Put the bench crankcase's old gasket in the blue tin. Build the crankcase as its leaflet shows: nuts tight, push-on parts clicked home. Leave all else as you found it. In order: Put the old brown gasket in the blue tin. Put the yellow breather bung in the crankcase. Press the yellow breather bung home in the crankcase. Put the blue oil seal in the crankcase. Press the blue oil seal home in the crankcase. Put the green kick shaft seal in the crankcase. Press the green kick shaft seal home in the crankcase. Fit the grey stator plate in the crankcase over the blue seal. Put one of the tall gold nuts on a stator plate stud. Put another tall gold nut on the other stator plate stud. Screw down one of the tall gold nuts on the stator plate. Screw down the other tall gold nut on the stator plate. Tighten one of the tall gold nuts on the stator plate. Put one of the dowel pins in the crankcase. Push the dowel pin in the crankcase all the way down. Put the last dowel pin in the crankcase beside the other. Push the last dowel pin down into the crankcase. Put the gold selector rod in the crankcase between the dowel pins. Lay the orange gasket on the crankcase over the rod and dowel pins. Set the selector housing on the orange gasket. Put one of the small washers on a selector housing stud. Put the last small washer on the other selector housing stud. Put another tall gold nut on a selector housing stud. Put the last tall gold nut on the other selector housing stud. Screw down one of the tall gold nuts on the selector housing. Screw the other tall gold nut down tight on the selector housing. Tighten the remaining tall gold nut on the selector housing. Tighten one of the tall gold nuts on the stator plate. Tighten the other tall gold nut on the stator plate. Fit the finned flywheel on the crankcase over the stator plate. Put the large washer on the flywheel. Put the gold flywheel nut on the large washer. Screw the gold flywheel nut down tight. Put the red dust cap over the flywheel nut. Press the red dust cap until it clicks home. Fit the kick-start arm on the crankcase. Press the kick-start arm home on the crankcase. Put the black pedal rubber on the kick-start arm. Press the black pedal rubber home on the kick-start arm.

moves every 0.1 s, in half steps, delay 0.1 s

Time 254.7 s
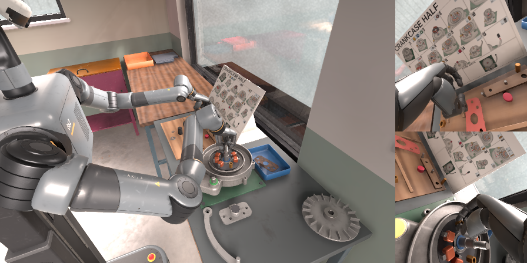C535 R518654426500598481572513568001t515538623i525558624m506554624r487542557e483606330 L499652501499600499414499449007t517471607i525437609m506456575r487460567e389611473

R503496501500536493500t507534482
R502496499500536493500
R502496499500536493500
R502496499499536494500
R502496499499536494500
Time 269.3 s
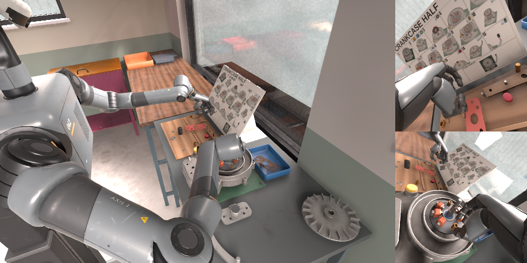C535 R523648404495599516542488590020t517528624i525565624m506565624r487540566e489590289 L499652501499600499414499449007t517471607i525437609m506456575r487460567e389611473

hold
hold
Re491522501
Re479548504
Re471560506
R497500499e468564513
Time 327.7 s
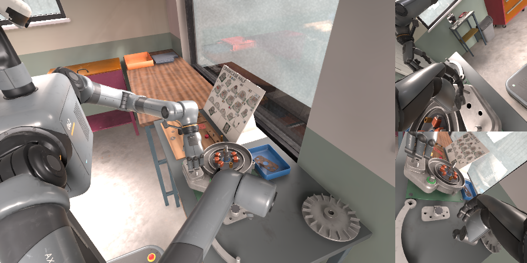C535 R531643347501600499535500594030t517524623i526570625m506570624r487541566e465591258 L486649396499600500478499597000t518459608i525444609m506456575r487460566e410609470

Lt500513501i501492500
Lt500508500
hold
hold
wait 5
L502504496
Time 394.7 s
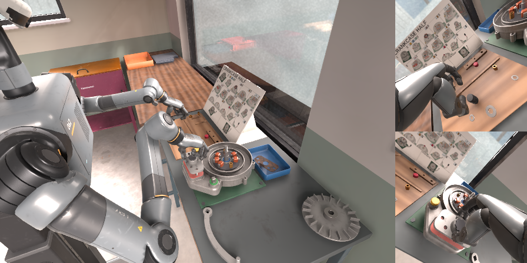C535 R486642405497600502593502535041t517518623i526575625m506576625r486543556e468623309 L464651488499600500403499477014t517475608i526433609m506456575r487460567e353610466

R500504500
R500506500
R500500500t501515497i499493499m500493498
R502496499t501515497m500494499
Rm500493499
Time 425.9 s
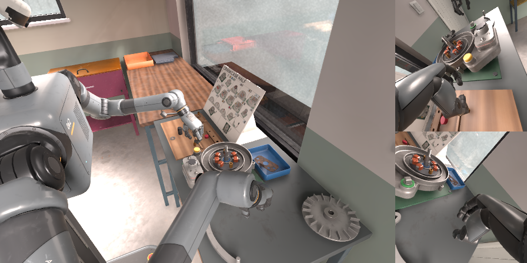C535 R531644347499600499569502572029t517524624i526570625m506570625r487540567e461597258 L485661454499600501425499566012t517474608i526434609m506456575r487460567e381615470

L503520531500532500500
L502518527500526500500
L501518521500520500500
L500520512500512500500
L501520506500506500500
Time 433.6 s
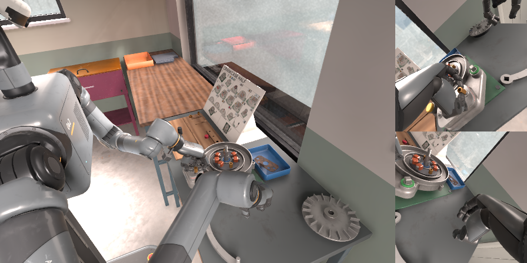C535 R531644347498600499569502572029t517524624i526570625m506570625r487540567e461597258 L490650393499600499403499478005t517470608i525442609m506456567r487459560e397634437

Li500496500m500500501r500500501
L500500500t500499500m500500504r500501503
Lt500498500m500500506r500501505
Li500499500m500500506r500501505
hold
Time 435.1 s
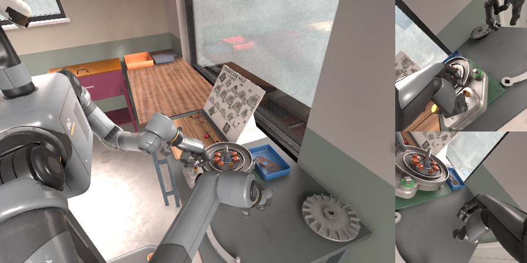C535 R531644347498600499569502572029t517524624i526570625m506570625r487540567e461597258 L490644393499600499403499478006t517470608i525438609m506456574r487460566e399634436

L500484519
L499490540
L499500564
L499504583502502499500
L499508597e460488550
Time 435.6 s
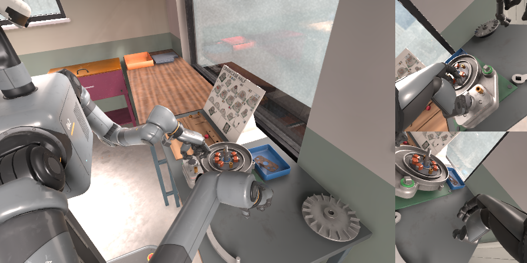C535 R531644347498600499569502572029t517524624i526570625m506570625r487540567e461597258 L490643407499600500402499478012t517474608i526434609m506456574r487460566e395633442

L500512603500504500500
L501516605
L500516603500502500500
L498518604502502499500
L498518604502502499500
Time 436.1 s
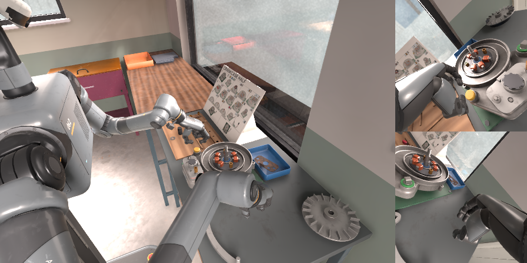C535 R531644347498600499569502572029t517524624i526570625m506570625r487540567e461597258 L490647436499600500402499481012t517474608i526434609m506456574r487460566e384629453

L501516605500502500500
L501516605500502500500
L500518603502504499500
L500518603
L499516606499502498500
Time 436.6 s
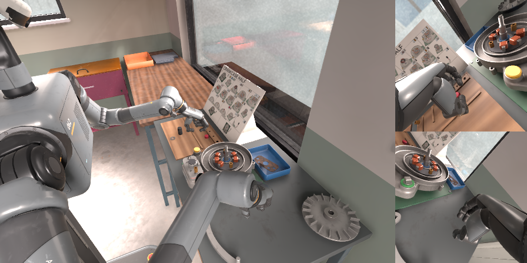C535 R531644347498600499569502572029t517524624i526570625m506570625r487540567e461597258 L490652465499600500401499484012t517474608i526434609m506456574r487460566e378623461

L499516606499502498500
L500516603500502500500
L501516605502502499500
L501518605502502499500
L500518603500502500500
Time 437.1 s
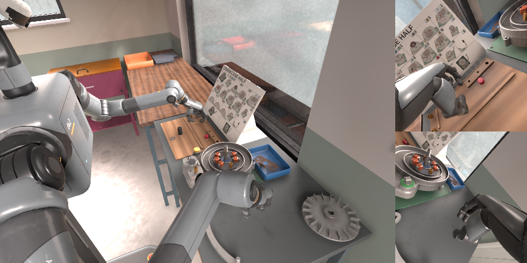C535 R531644347499600499569502572029t517524624i526570625m506570625r487540567e461597258 L490657494500600500401500486012t517474608i526434609m506456574r487460566e380616468

L500516603500504500500
L500516603
L500518603502502499500
L501518600502502499500
L500516592502502499500
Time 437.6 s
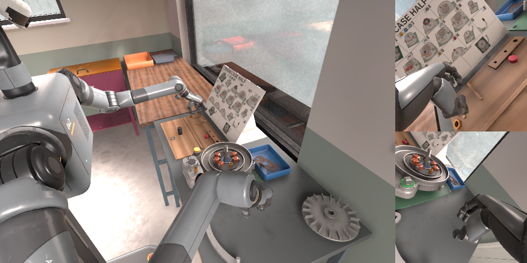C535 R531644347499600499569502572029t517524624i526570625m506570625r487540567e461597258 L490662523500600500401500489012t517474608i526434609m506456574r487460566e391609474

L499514578
L500516561500502500500
L501518539
L500520519
L498518508
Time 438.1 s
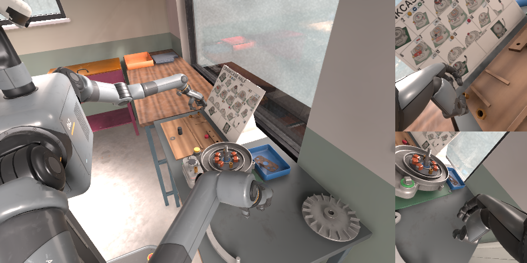C535 R532644347498600499569502572029t517524624i526570625m506570625r487540567e461597258 L490667538500600499400500490012t517474608i526434609m506456574r487460566e405603476

L499512503
hold
L499502498
hold
hold
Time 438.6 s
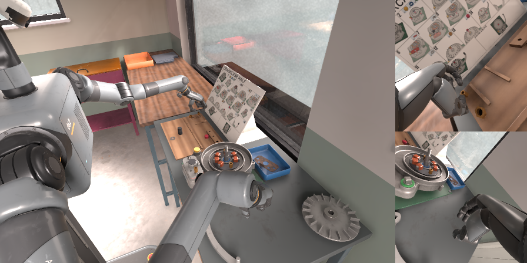C535 R531644347498600499569502572029t517524624i526570625m506570625r487540567e461597258 L490668538500600500400500490012t517474608i526434609m506456574r487460566e406603475

L501508506501500502500
L504518510502500503500
L504520507
L501518502
L499514498
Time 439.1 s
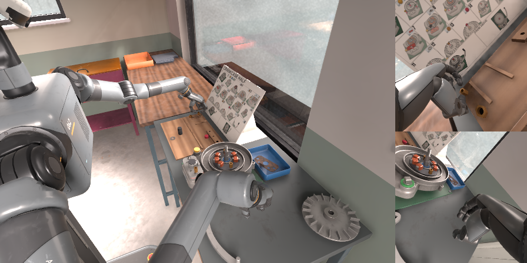C535 R532644347498600499569502572029t517524624i526570625m506570625r487540567e461597258 L490673540498600501400498490012t517474608i526434609m506456574r487460566e411601474

L500508500
L500504500
L500502500
hold
hold
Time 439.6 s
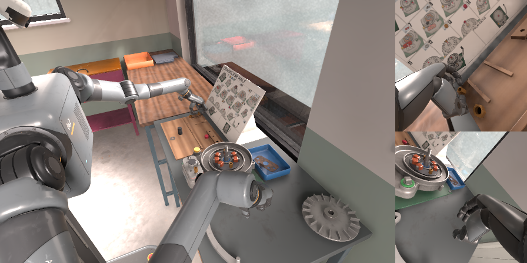C535 R532644347498600499569502572029t517524624i526570625m506570625r487540567e461597258 L490674540498600501401498490012t517474608i526434609m506456574r487460566e413601474

Lt500497500i500503500
Lt500495500i499505500
Li499505500
Li499505500
Li499505500
Lt500499500i499505500
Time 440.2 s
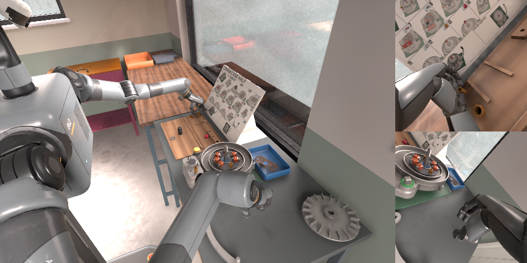C535 R531644347498600499569502572029t517524624i526570625m506570625r487540567e461597258 L490674540498600501401498490003t517469608i525441609m506456574r487460566e413601474

Lt500498500i499506500
Lt500500499i500501499
Lt501498499i500502498m500500498r500500498
Lt501498498m500500497r500500497
Lt501496499i500504499
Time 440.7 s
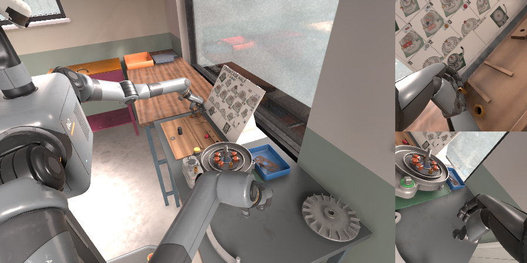C535 R531644347498600499569502572029t517524624i526570625m506570625r487540567e461597258 L490674540498600501401498490002t517469607i525443609m506456573r487460565e413601474

Li500504499m500500497r500500497
Lm500500497r500500497
Lm500500497
Lm500500497r500499498
L500498500
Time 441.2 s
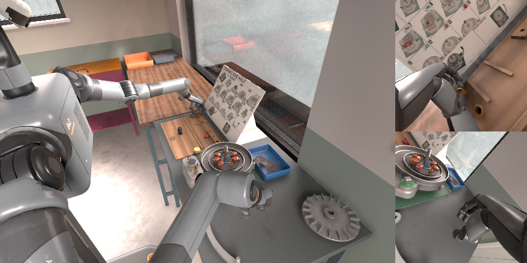C535 R531644347498600499569502572029t517524624i526570625m506570625r487540567e461597258 L490674540498600501401498490001t517468607i525444609m506456568r487460561e413601474

L499486498
L499474494
L496468479500496500500
L494466456500494500500
L493470431500492500500
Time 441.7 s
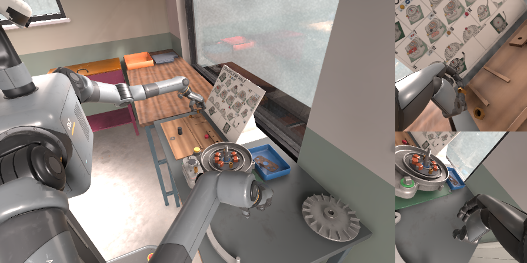C535 R532644347498600499569502572029t517524624i526570625m506570625r487540567e461597258 L490667534498600501401498488001t517468608i525444609m506456567r487459560e401606475

L493476413500490500500
L494480403498488501500
L494480398498488501500
L495480400500488500500
L494480398499488498500
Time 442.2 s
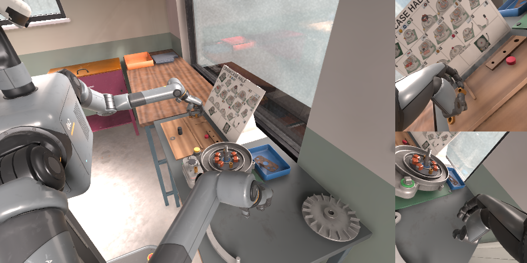C535 R531644347498600499569502572029t517524624i526570625m506570625r487540567e461597258 L488662508498600501403498477001t517468608i525444609m506456567r487459560e382615470

L494480398497488499500
L492480399498488501500
L493480401498488501500
L495480400498488501500
L494482398498488501500
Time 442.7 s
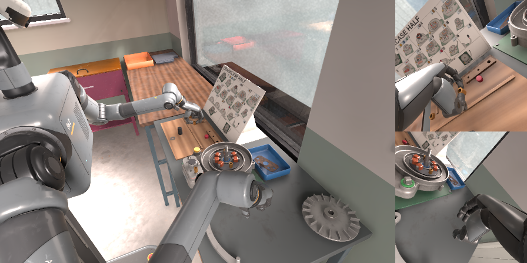C535 R531644347498600499569502572029t517524624i526570625m506570625r487540567e461597258 L486656480498600500406498465001t517468608i525444609m506456567r487459560e376622462

L493480401500488500500
L493480401501488502500
L494480398498488501500
L494480398498488501500
L493482401498490501500e521518473
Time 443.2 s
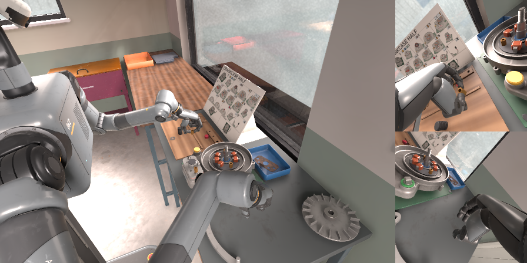C535 R531644347498600498569502572029t517524624i526570625m506570625r487540567e461597258 L484650452498600499411498454001t517468608i525444609m506456567r487459560e377629453

L494480398500488500500e527516472
L493482401501488502500
L494482405498490501500
L494484410498490501500
L494486426498492501500
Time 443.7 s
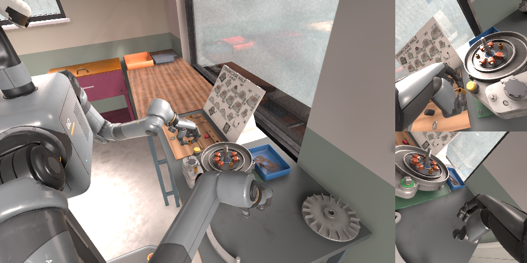C535 R531644347498600499569502572029t517524624i526570625m506570625r487540567e461597258 L482645425499600499417498445001t517468608i525444609m506456567r487459560e386634443

L498492443498494501500
L498504462500496500500
L497514480501498502500
L498516492
L499510498498500501500
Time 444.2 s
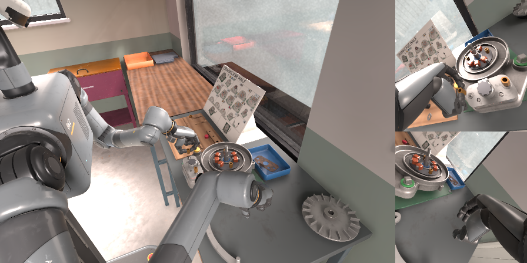C535 R531644347498600499569502572029t517524624i526570625m506570625r487540567e461597258 L482646416498600499419498442001t517468608i525444609m506456567r487459560e389635438

L501506502
L501502502
hold
hold
L501502497
L501506494501500497500
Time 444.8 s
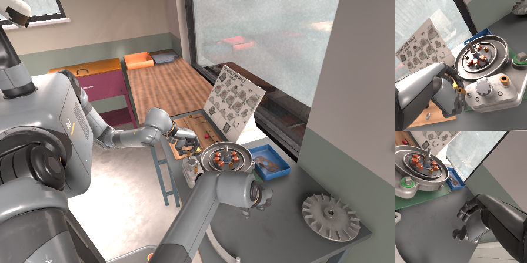C535 R531644347498600499569502572029t517524624i526570625m506570625r487540567e461597258 L482647415498600499419497442001t517468608i525444609m506456567r487459560e389635438

L501508494
L501508497501500497500
L501508497
L500506500
L500506500
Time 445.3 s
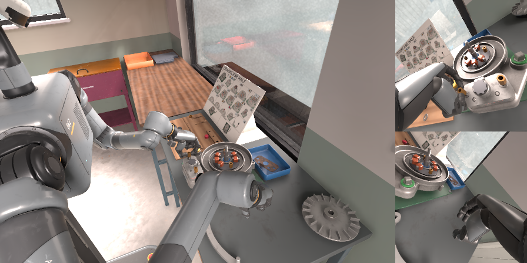C535 R531644347499600499569502572029t517524624i526570625m506570625r487540567e461597258 L482649415500600499419499442001t517469608i525444609m506456567r487459560e387635438

L500506500
hold
L501500502
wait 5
Lt500498499i500501499
Lt500499500i500501500
Lt500501500i500499500
Lt500502500i500498500
Lt500502500i500497500
Lt500503500i500497500
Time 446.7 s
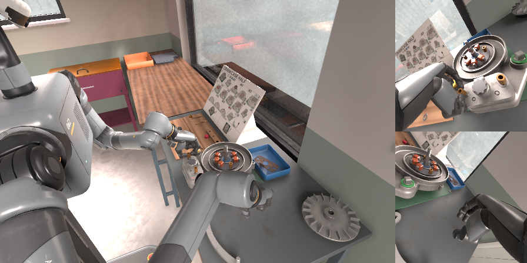C535 R531644347499600499569502572029t517524624i526570625m506570625r487540567e461597258 L482649415500600499419499442004t516471608i525444609m506456567r487459560e387635438

Li500497500
hold
Lt500498500i500497500m500500504r500501503
Lt501496500i500497500m500500505r500501505
Lm500500506r500501505
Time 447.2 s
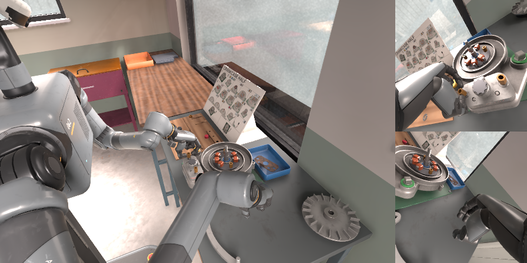C535 R531644347498600499569502572029t517524624i526570625m506570625r487540567e461597258 L482649415500600499419499442008t516473608i525440609m506456569r487459562e387635438

hold
L500494500
L500484500t500498499r500500501
L502478499
L502478499
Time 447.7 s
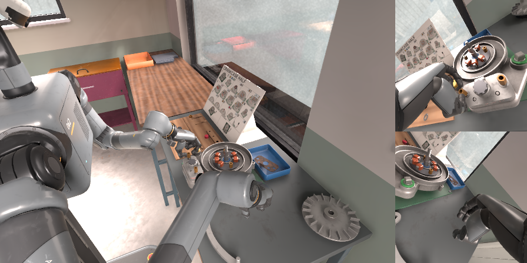C535 R531644347498600499569502572029t517524624i526570625m506570625r487540567e461596258 L482647415500600499419499442006t517470608i525438609m506456574r487460566e388635438

L500482500
Lm500500501
hold
hold
L500490500
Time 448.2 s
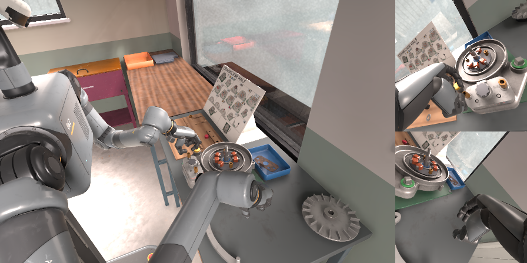C535 R531644347498600499569502572029t517524624i526570625m506570625r487540567e461597258 L482644415500600499419499442005t517469607i525438609m506456575r487460566e390635437

L500482500t500501500
L500478500
L500480500
L500486500
hold
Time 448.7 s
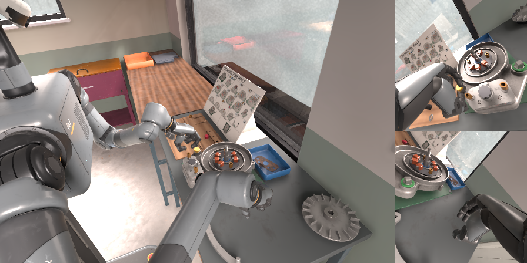C535 R531644347498600499569502572029t517524624i526570625m506570625r487540567e461597258 L482639415500600499419499442006t517470607i525438609m506456575r487460566e392635437

hold
hold
Lt504498501i500497502m500500501
Lt524486503i502481509m500501515r500500507
Lt542469496i505448506m500471544r500492533
Lt545453482i507430490m500419544r497451552
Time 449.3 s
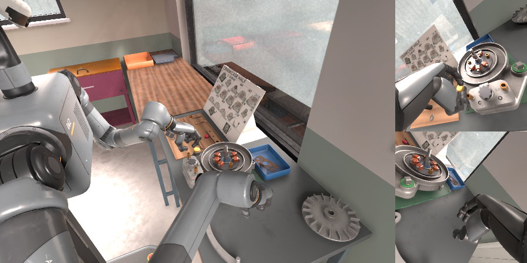C535 R531644347498600499569502572029t517524624i526570625m506570625r487540567e461597258 L482639415500600499419499442006t539459611i527418618m506456593r487461576e392635437

Lt525445469i506444483m500398516r492408533
Lt501453469m500420488r492407502
Lt489471480i501491492m500464481
Lt490489493i500498498m500492493r498480486
Lt495502505i499506506m500523513r501505504
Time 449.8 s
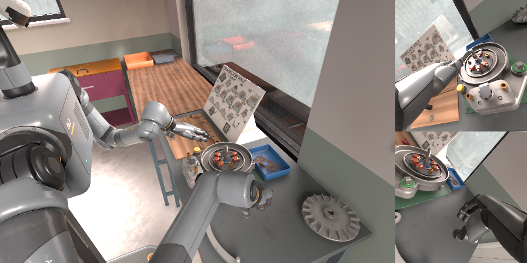C535 R531644347498600499569502572029t517524624i526570625m506570625r487540567e461597258 L482639415500600499419499442025t560399575i533361601m506353608r479361602e392635437

Lt493511513i498517514m500579512r505553518
Lt486518516i497523516m500603474r508595494
Lt478519513i498517511m500580447r507590454
Lt483513507i499509505m500534448r503552444
Lt489507502i499507504
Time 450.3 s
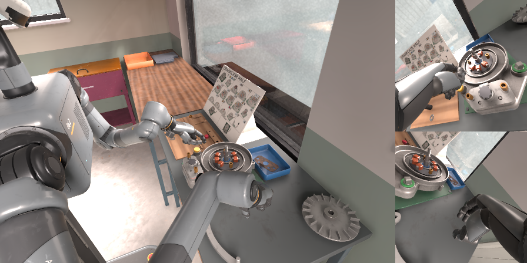C535 R531644347498600499569502572029t517524624i526570625m506570625r487540567e461597258 L482639415500600499419499442000t540419593i530384618m506461575r487463575e392635437

Lt496504502i499506503
Lt498502501m500499495r500500494
L500500500500502500500m500499496r500499495
L500500500500506500500
L500500500500512500500r500499498
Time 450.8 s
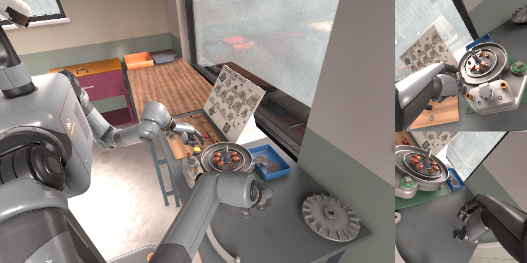C535 R531644347498600499569502572029t517524624i526570625m506570625r487540567e461597258 L482639415500600499417499444000t535422595i530390621m506460565r487463560e392635437

L501500497500518500500
L502498496500524500500
L503498498500530500500
L503498498500534500500
L503498498500534500500
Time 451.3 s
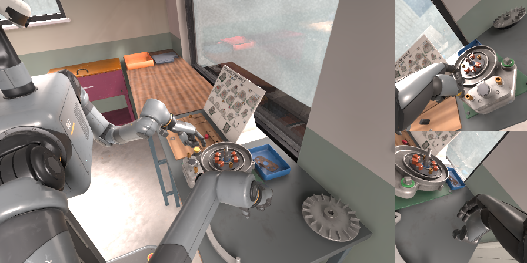C535 R531644347498600499569502572029t517524624i526570625m506570625r487540567e461597258 L483639414499600500406499465000t535422595i530390621m506460565r487463559e390634442

L502498496500534500500e491488531
L502498496500534500500
L503498498500536500500
L503498498499536498500
L503498498499536498500
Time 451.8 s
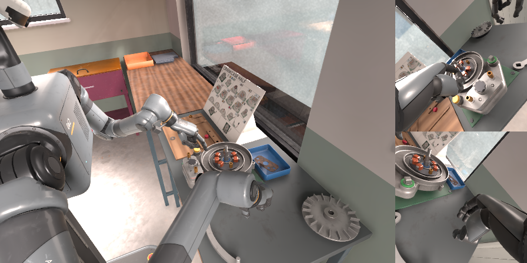C535 R531644347498600499569502572029t517524624i526570625m506570625r487540567e461596258 L484638413500600500400500499000t535422595i530390621m506460565r487463559e388630450

L501500497500536500500
L502498496500534500500
L503498498498534501500
L503498498498534501500
L503498498500536500500
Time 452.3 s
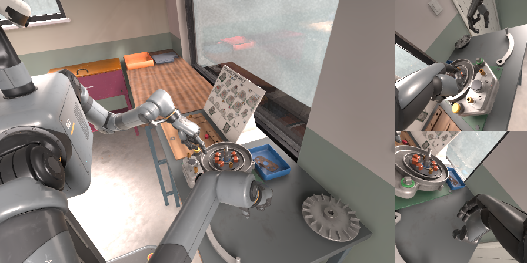C535 R531644347498600499569502572029t517524624i526570625m506570625r487540567e461596258 L485638412499600500405499532000t535422595i530390621m506460565r487463559e388627456

L502500496500536500500
L503500498500534500500
L503498498500534500500
L502498496500536500500
L502498496500534500500
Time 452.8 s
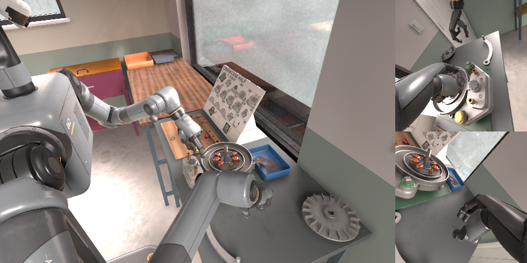C535 R531644347499600499569502572029t517524624i526570625m506570625r487540567e461596258 L485638411500600501422499562000t535422595i530390621m506460565r487463559e392622461

L502498496498532501500
L503498498498528501500
L502500499500524500500
L502504499500518500500
L502508499500510500500
